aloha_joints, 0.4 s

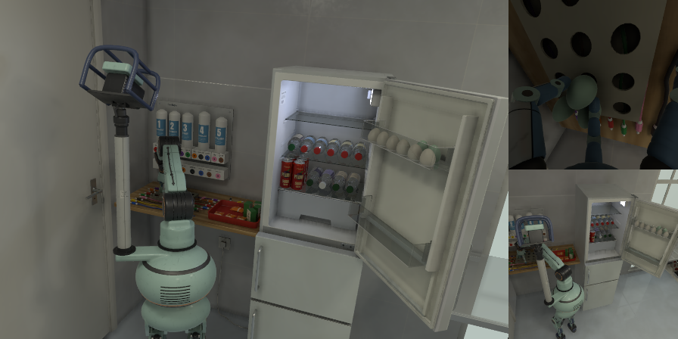R joints -10 53 64 -14 42 -94, 714 84 53, 32 -10 -94, -35 91 -22, 97, tips 0 -45 146, 97 56 127, -10 8 148. Torso joints 317. Base. Camera -1489 -43 925, 94 -17 -31, -16 -99 7
[-0.169, 0.920, 1.119, -0.250, 0.730, -1.636, 0.68, 0.000, -0.045, 0.146, 0.097, 0.056, 0.127, -0.010, 0.008, 0.148, 0.317, 0.000, 0.000, 0.000]

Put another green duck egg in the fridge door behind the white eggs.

[-0.169, 0.829, 1.100, -0.225, 0.838, -1.666, 0.58, 0.000, -0.035, 0.145, 0.098, 0.056, 0.126, -0.007, -0.001, 0.145, 0.317, 0.000, 0.000, 0.000]
